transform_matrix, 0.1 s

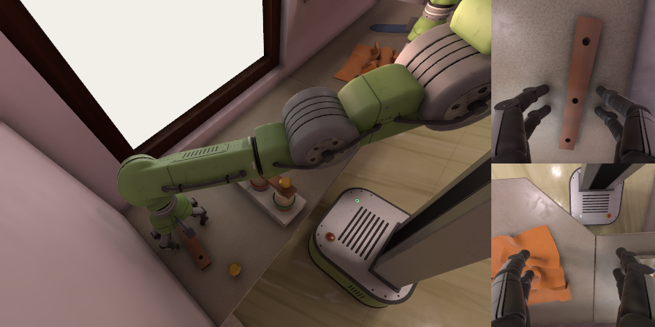R 233 -201 138, 0 0 -100, 0 100 0, 126, tips 18 -74 147, 18 74 147, -18 74 147, -18 -74 147. L 416 590 15, 0 0 -100, 3 100 0, 70, tips 18 42 147, 18 -44 147, -18 -44 147, -18 44 147. Base. Camera 111 602 603, 45 -37 -81, -72 -69 -9
right matrix: -1.000 0.000 -0.002 0.233 0.000 1.000 -0.001 -0.201 0.002 -0.001 -1.000 0.138; gripper: 0.126; thumb: 0.018 -0.074 0.147; index: 0.018 0.074 0.147; middle: -0.018 0.074 0.147; ring: -0.018 -0.074 0.147
left matrix: -0.999 0.032 0.000 0.416 0.032 0.999 0.002 0.590 0.000 0.002 -1.000 0.015; gripper: 0.070; thumb: 0.018 0.042 0.147; index: 0.018 -0.044 0.147; middle: -0.018 -0.044 0.147; ring: -0.018 0.044 0.147
base: 0.000 0.000 0.000

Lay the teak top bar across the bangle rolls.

right matrix: -1.000 0.000 0.000 0.233 0.000 1.000 0.000 -0.201 0.000 0.000 -1.000 0.138
left gripper: 0.064; thumb: 0.018 0.039 0.147; index: 0.018 -0.040 0.147; middle: -0.018 -0.040 0.147; ring: -0.018 0.040 0.147
